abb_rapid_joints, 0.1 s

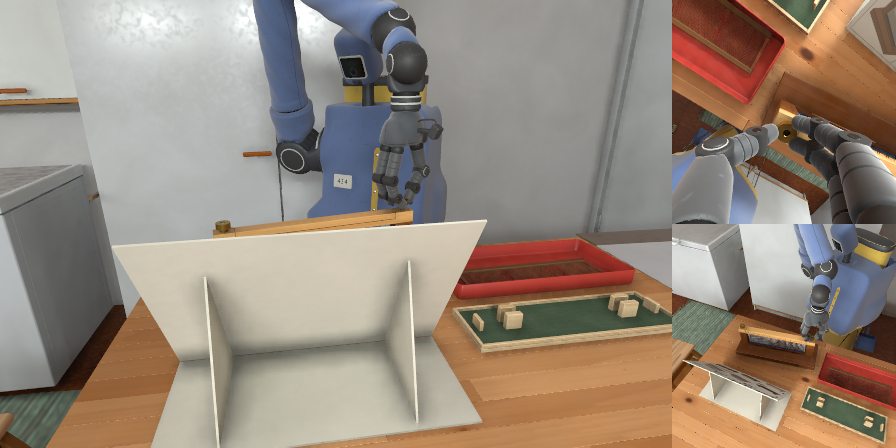R joints 158 -2 -118 113 -30 51 -114, 482 213 1042, -1 0 -100, 87 -49 0, 14, tips 0 -19 176, 15 19 177, -15 17 177. Torso joints 450. Base. Camera 1318 403 1283, -87 -36 -33, -37 93 -2
MoveAbsJ [157.8,-2.1,-118.1,113.0,-30.2,50.8,-114.4], vmax, fine, tool0;
g_MoveTo 14.1;
Set_thumb [0.0,-18.5,175.9];
Set_index [15.2,18.7,177.3];
Set_middle [-15.2,17.3,177.1];
Set_torso [450.2];
Set_base [0.0,0.0,0.0];

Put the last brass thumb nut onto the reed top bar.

MoveAbsJ [155.1,-1.0,-115.2,112.8,-35.2,49.9,-90.6], vmax, fine, tool0;
g_MoveTo 0.1;
Set_thumb [0.0,-3.5,170.1];
Set_index [15.2,5.4,172.7];
Set_middle [-15.2,6.2,173.5];
Set_base [-0.1,0.1,0.0];
